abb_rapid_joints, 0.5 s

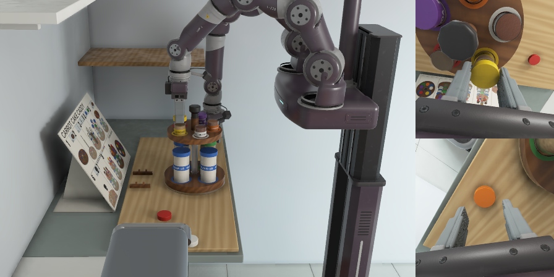R joints 0 34 52 91 2 2 42, 360 -191 86, 1 0 -100, 70 72 1, 56. L joints -21 26 36 74 0 44 21, 473 30 263, 0 0 -100, 2 100 0, 42. Torso joints 883. Base. Camera 436 1548 798, -3 -93 -37, -100 3 1
T_ROB_R: MoveAbsJ [0.3,33.9,52.3,91.1,1.7,2.2,42.0], vmax, fine, tool0;
T_ROB_R: g_MoveTo 55.7;
T_ROB_L: MoveAbsJ [-21.3,26.0,36.3,73.5,-0.4,44.0,20.6], vmax, fine, tool0;
T_ROB_L: g_MoveTo 42.4;
Set_torso [882.9];
Set_base [0.0,0.0,0.0];

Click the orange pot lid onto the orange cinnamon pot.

T_ROB_L: MoveAbsJ [-21.3,27.8,37.3,73.0,-0.4,41.5,20.7], vmax, fine, tool0;
T_ROB_L: g_MoveTo 32.2;
Set_base [-0.1,-0.1,0.0];
